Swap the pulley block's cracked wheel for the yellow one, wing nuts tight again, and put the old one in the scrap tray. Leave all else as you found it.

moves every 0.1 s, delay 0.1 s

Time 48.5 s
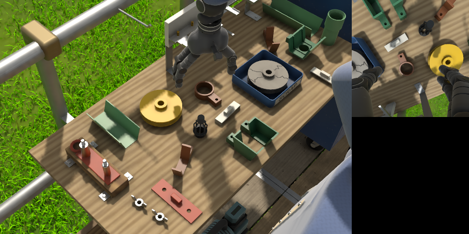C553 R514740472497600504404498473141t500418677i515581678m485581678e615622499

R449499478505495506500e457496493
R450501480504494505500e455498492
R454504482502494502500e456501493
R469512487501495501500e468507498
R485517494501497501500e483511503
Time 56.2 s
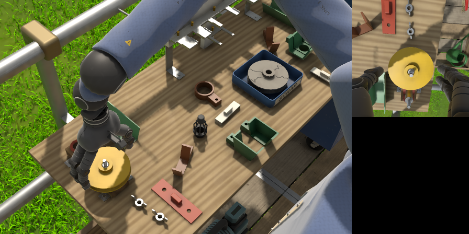C553 R454744403499600500431499428130t500424677i515576678m485576678e538619463

R502485498m500499500
R504487497t500508501i500493501m500493501
R507489497t500501500i500498500m500498500
R508490496t500503499i500497499m500496499
R509492495t500501499i500498499m500498499
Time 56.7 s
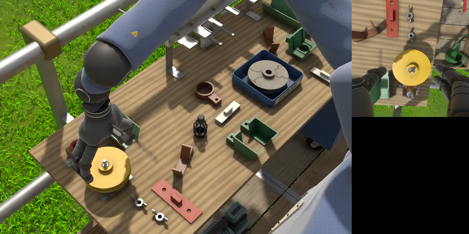C553 R456738402499600500431499428121t500428677i515571679m485571679e542615462

R511494495i500497499m500497499
R513496494t500503500i500495500m500495500
R514497494t500503500i500495500m500495500
R515499494t500503500i500495500m500494500
R515499494t500507500i500495500m500495500
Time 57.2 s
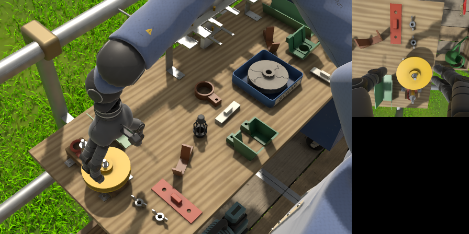C553 R463736399499600500431499428111t500432677i515565678m485564678e545613464

R516499493t500508500i500495500m500495500e506497502
R516499493i500495500m500494500
R516499493t500507500i500495500m500494500
R516500493t500504500i500495500m500495500
R516500494t500506500i500495500m500495500
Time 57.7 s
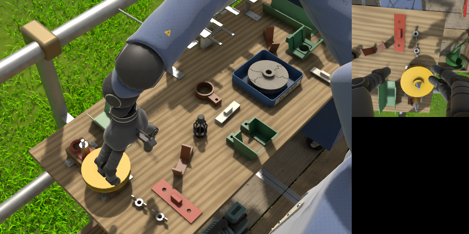C553 R472736396499600500431499428093t500441677i515558678m485556678e549612466

R516499493i500495500m500495500
R516499493t500501500i500495500m500495500
R516499493t500504500i500495500m500495500
R516500493t500504500i500495500m500495500
R515500493t500505500i500495500m500495500e505497501
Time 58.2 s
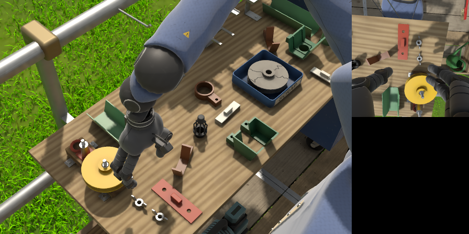C553 R481736393499600500431499428081t500447677i515551678m485550678e552612468

R515500494t500505500i500495500m500495500e505497501
R515500494t500505500i500495500m500495500
R514501494t500505500i500495500m500495500
R513502494t500505500i500495500m500495500
R512503495t500505500i500495500m500495500
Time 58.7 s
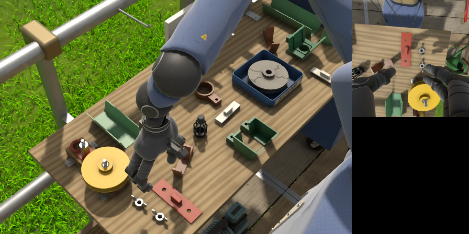C553 R489737390499600500431499428068t500454677i515545678m485543678e554611469

R511504495t500505500i500495500m500495500
R511505495t500505500i500495500m500495500
R510506495t500505500i500495500m500495500
R509506496t500505500i500495500m500495500
R508507496t500505500i500495500m500495500
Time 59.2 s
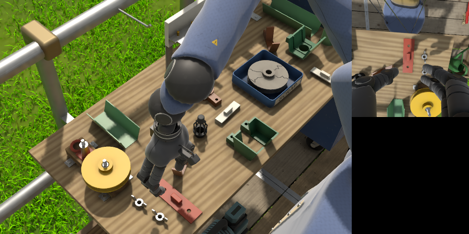C553 R495740389499600500431499428054t500461677i515538678m485536678e554612470

R507508496t500505500i500495500m500495500
R506509496500499499500t500505500i500495500m500495500
R505510497t500505500i500495500m500496500e496504500
R505511497t500505500i500495500m500495500
R504512498t500505500i500495500m500496500
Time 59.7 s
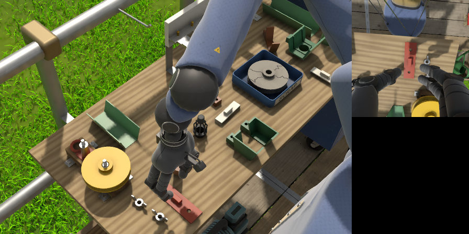C553 R498746387500600500431500427039t500468677i515531678m485529678e552614471

R503513498t500505500i500495500m500495500
R502514498t500505500i500495500m500495500
R501515498t500505500i500495500m500495500
R501514499t500505500i500495500m500495500
R500513499t500505500i500495500m500495500
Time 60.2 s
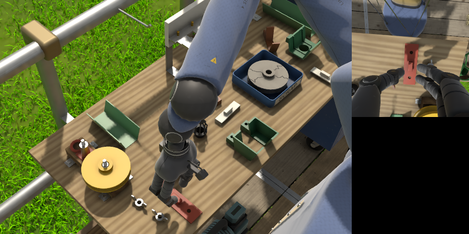C553 R499754387500600500431500427025t500476677i515523678m485522678e547620472

R500508499t500505500i500495500m500496500
Rt500504499i500497499m500497499
Rt500512496i500491497m500491497
Rt500503499i500498499m500498499
R500500498t500507497i500494498m500494498
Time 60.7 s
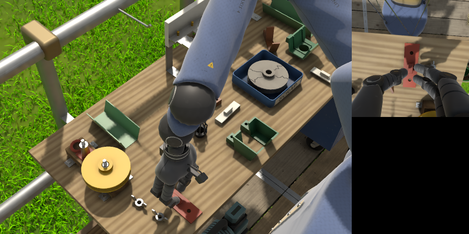C553 R499756387500600500431500427006t500486674i515515676m485514676e546621472

R500507498t500494502i500503502m500504502
R500513498t500495502e493507499
R500516498m500504502
R500514498t500501502i500498501m500498501
R500508499t500504500i500495500m500496500
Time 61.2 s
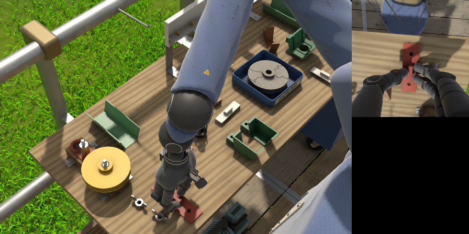C553 R499763387500600500431500427014t500481676i515518678m485518678e542625472

R500502499t500499500m500495500
Rt500503499i500497499m500497499
Rt500510496i500493497m500493497
Rt500517493i500489495m500489495
Rt500519492i500487494m500487494
R500501499t500517493
R500499499m500487495
R500494499
R501487499
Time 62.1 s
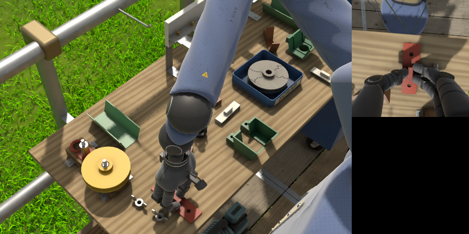C553 R499763387500600500431500427009t500484676i515515678m485515678e542625472

R501475499
R500463499e521478499
R495453501e526472497
R488448503e527472496
R474455509e519480495
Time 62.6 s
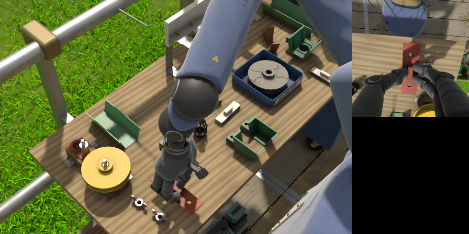C553 R498745387500600500431500427009t500484676i515515678m485515678e554613470

R461467516e507489494
R452481520501501500500e495497494
R448492521e486503492
R447498521e482506491
R447499522e481506490
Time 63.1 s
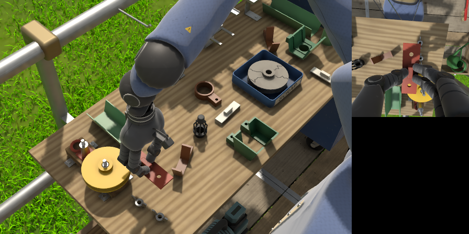C553 R474733397501600500431500428009t500484676i515515678m485515678e550611466

R447498522e480506489
R449499521e479507488
R456502518e480508489
R466505513e483509492
R481506507e489507496
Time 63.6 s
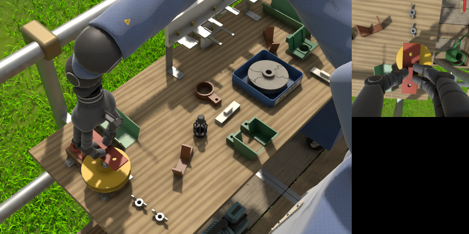C553 R448734409501600500431500428009t500484676i515515678m485515678e539615459

R494506501e495505500
Re499503502
R501500498500500501500
hold
R500499499
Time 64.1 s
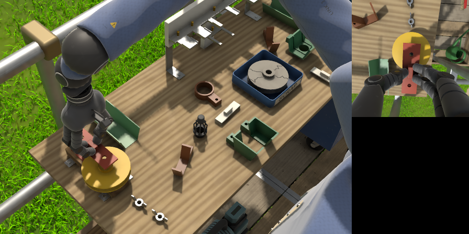C553 R445736410500600500431500428009t500484676i515515678m485515678e539616460

hold
R500502499500501500500
R500505499
R500508499
R500509498
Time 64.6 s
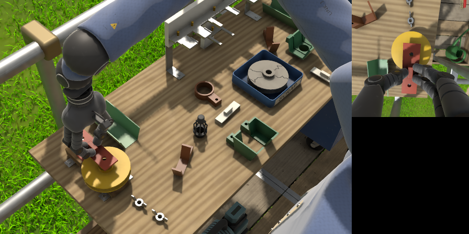C553 R445739410500600500430500429009t500484676i515515678m485515678e538618461

R500510498
R500510499t500512495i500490496m500490496
Rt500504499i500497499m500496499
Rt500499500i500501500m500501500
Rt500498500i500502500m500502500
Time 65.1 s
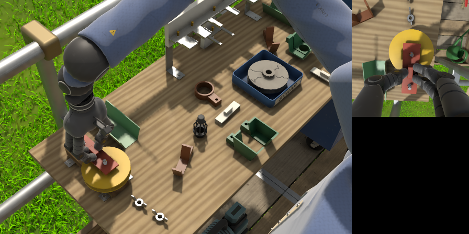C553 R445743410500600500430500429010t500483676i515516678m485516678e536620462

Rt500497500i500503500m500503500
Rt500496500i500504500m500504500
Rt500495500i500505500m500505500
hold
hold
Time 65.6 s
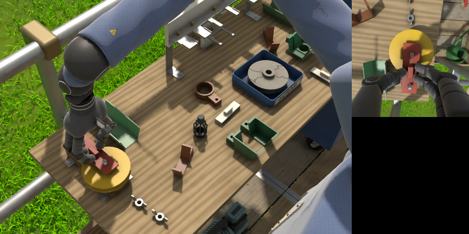C553 R445743411500600500430500429022t500477676i515521678m485521678e536620462

hold
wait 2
R500491498e501494496
R502484497
R513483488501499500500
R525487478501498500500
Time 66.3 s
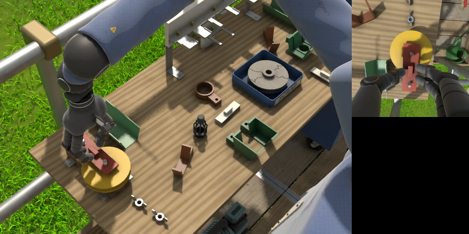C553 R445740410500600500430500429023t500477676i515522678m485522678e538617460

R534492471500498500500e512492503
R539497468500497499500e511493503
R542499466500497499500e508495503
R541500465499497499500e506496503
R541501465499497499500e505497502
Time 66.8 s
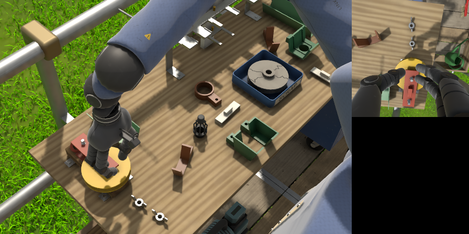C553 R466736393499600501434500425023t500477676i515522678m485522678e544612461

R541503466500497499500e502499500
R539511468500496499500e496504499
R534522471499496499500e489510500
R524534479499496499500e481518501
R514541487499497499500e477524501
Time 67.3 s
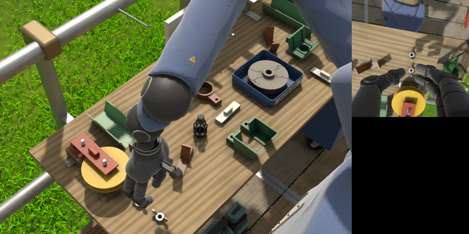C553 R486744377499600501439500421023t500477676i515522678m485522678e540614460

R506535493500498499500
R502524497
R501511498
R501504499
hold
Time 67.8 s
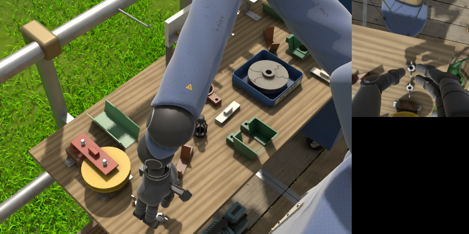C553 R489758375500600501441500419023t500477676i515522678m485522678e534621460

hold
R500507499500498500500
R500514499500497500500
R500517499
R500514499
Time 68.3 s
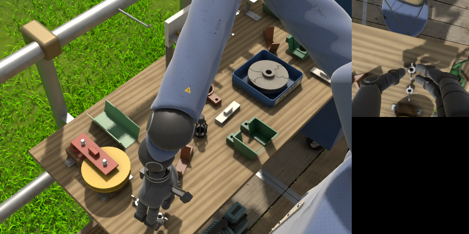C553 R489761375500600500443500418023t500477676i515522678m485522678e532623460

R500508499
hold
Rt500504500i500496500m500496500
hold
hold
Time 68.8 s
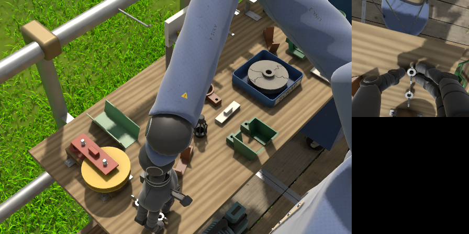C553 R489764375500600501443500418022t500477676i515521678m485521678e530626460

Rt500504500i500496500m500496500
Rt500504500i500496500m500496500
Ri500496500m500496500
Rt500505500i500496500m500496500
R500502498499500501500t500499500i500501500m500496500
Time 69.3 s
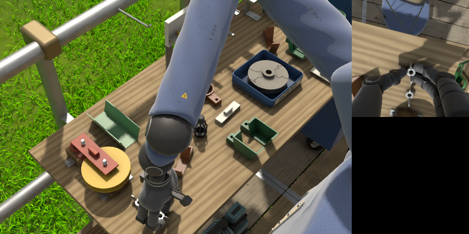C553 R489764375500600501443501418014t500479677i515517678m485516678e530626460

Rt500501500i500499500m500501500
Rt500504498i500497499m500498499
Rt500508497i500494498m500496498
Rt500511497i500493498m500494498
Rm500494498
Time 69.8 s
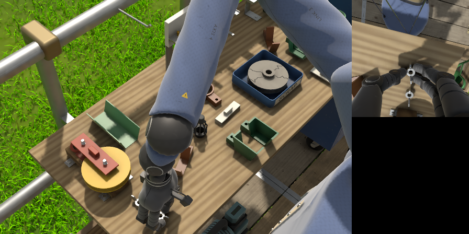C553 R489764375500600501443500418012t500480676i515515678m485514678e530626460

R500501499t500509497i500494498
R500500499
R500499499i500493498m500494498
R500496499
R500492499
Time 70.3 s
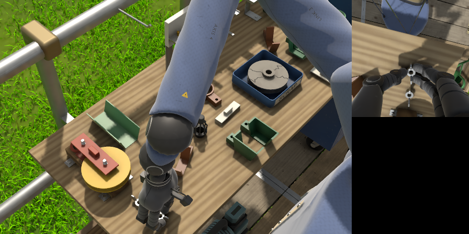C553 R489764375500600500443500418011t500481676i515515678m485514678e531626461

R500482498t500507498i500494498m500495498e509487499
R500470498500501500500t500505498i500495498m500496498e516480499
R498458500500502500500e522476501
R495451504500503500500t500506498e527474502
R487452510500503500500t500507498i500494498m500495499e526477502
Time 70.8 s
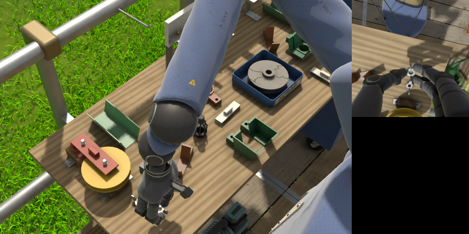C553 R488749375499600500442499419012t500480676i515515678m485514677e540614460

R476460519500503499500t500508497e521484503
R466473527500503499500t500509497i500493497m500494498e512492503
R460487532500503500500e503500503
R458495534501503500500e497505502
R458499535501503500500e494507501
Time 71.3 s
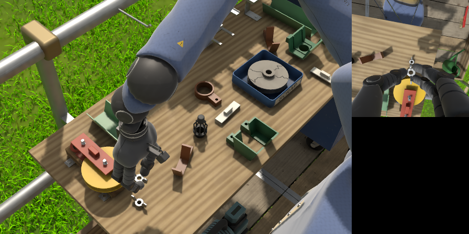C553 R472734389500600499437499422011t500481676i515515678m485514678e546611462

R458500535501503501500e492507499
R458499535501503501500e490506498
R457499534501503501500e487507496
R457500534501503501500e485508494
R462502531501503501500e485509494
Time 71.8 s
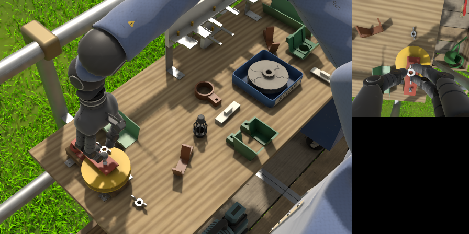C553 R449734409501600499433500426011t500481676i515515678m485514678e540614460

R469504526e486510495
R479507516501501501500
R491509506
R498508500t500508497i500495498m500495498
Rt500506498i500496499m500496499
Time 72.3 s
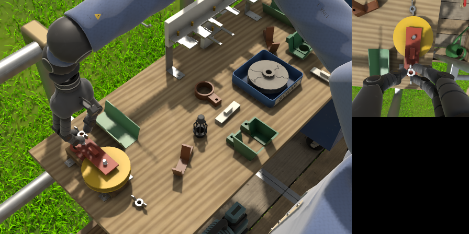C553 R437737419500600499431500428011t500481676i515515678m485514678e536618459

R501500498501501501500
hold
R500499499i500495498
R499501499
R499505499
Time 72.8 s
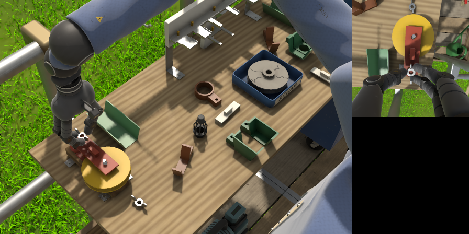C553 R437738419499600500430500428012t500481676i515515678m485514678e536618459

R499507498
R500508498
R500506499
hold
hold
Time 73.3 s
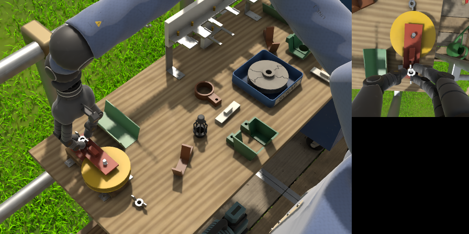C553 R437742419499600500430500428011t500481676i515516678m485514678e534621460

Rt500507498i500493498m500494498
Rt500508497i500492497m500493497
Rt500504499i500496499m500497499
Rt500499500i500500499m500500501
Rt500498500i500502500m500502500
Rt500497500i500503500m500503500
R500500499t500497500i500503500m500503499
hold
Rt500500499
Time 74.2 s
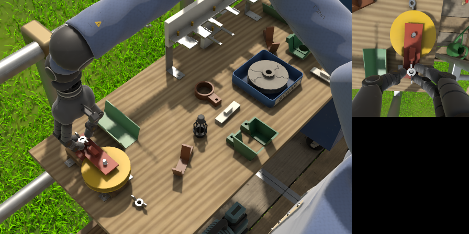C553 R437742419499600500430500428018t500478676i515519678m485517678e534621460

Rt500501500i500501500m500504500
R500497498t500497500i500504500m500506500
R499495497
R498491496t500494500i500506500m500507500
R497488495
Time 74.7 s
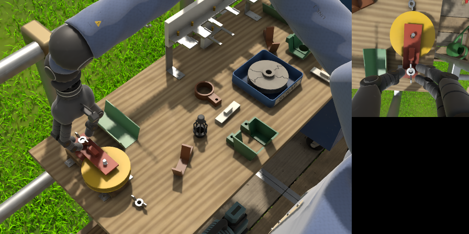C553 R437740418499600500430500428027t500475676i515524678m485524678e534620459

R492489490t500493500i500507500m500507500e493496487
R484494482e484500481
R479499477e478505478
R478502476t500499500e478507479
R483502491
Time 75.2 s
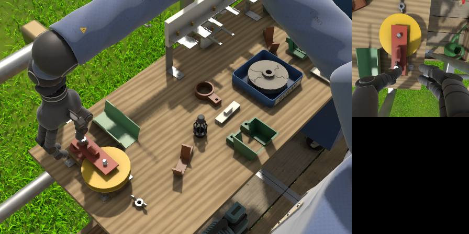C553 R428738409500600500430500428040t500468676i515530678m485530678e527620450

R489501515
R502500529
R520499526
R530498510
R532499490t500498501e516494513
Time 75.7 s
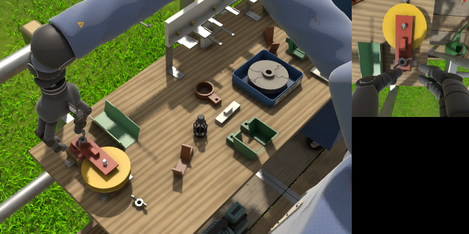C553 R431739419499600500430500428039t500469676i515530678m485531678e530620454

R520500474
R501499466
R482500472
R469500488500500499500
R470499507e482506484
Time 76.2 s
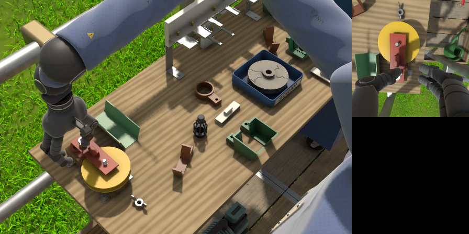C553 R432739407499600500430500428042t500466677i515530678m485531678e530619453

R480499524t500502499e494504496
R498498531e507502511
R519499527e518499522
R530498512e521496523
R532499491e516496516
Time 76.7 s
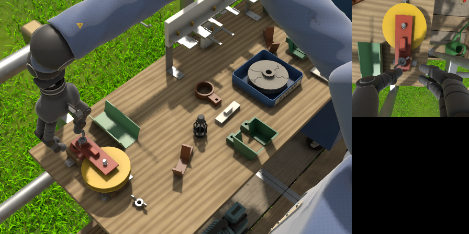C553 R432739419500600500430500428039t500469676i515531678m485531678e532619456

R521499475t500498501e504498503
R503500467e490501489
R484500471e479505480
R470500485e476508478
R469500505e482509485
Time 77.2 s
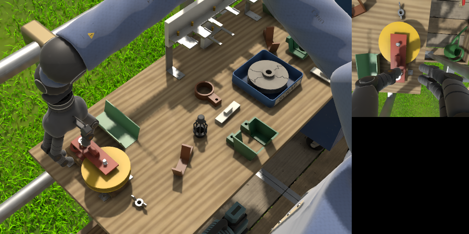C553 R431739407500600501430500428042t500466677i515531678m485531678e527619450

R479500523e492507497
R497498531t500501499
R517498528
R529498513
R532499493
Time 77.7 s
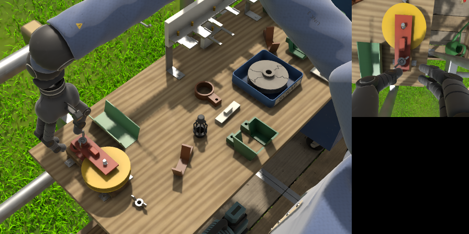C553 R432739419499600500430500428039t500469676i515531678m485531678e532620456

R522499476e506496502
R504500467t500499501e492499488
R486500470e480504480
R471500484e476508478
R469500503e481509485
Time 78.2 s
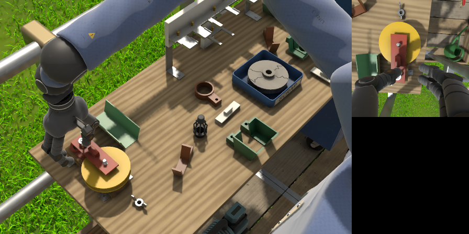C553 R433739407500600501430500428042t500466677i515531678m485531678e530618453

R478500522e491507496
R495498531t500501500
R515498529
R528498514
R533499495
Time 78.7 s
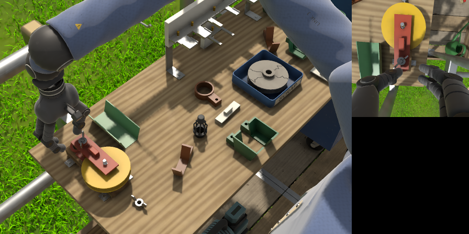C553 R431739419500600500430500428039t500469677i515531678m485531678e532620456

R523499478e507496504
R506500467e492499489
R487500469e481503480
R472500482t500500499
R470501502
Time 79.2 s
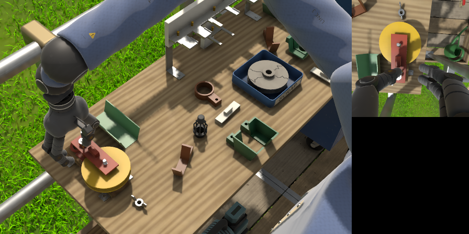C553 R431739407500600501430500428042t500467677i515531678m485531678e528619450

R479502520t500501499
R491501526
R502500520
R509500512
R510500508t500495502e508498508
